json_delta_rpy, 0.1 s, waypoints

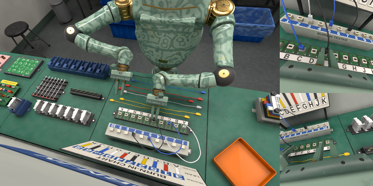R 461 -190 143, 82 1 -57, 1 -100 1, 21. L 524 22 62, 81 0 -59, 0 -100 0, 13. Base. Camera 812 88 818, -47 -21 -86, -26 96 -9

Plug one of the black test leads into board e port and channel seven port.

{"right": {"position": {"x": -0.3, "y": 0.6, "z": -0.4}, "rotation": {"roll": 0.4, "pitch": 0.2, "yaw": 0.1}}, "left": {"position": {"x": 0.0, "y": 0.0, "z": -15.0}, "rotation": {"roll": -0.2, "pitch": -0.1, "yaw": 0.2}, "grip": 0.00}, "base": {"forward": 0.3, "left": 0.0, "turn_left": 0.0}}
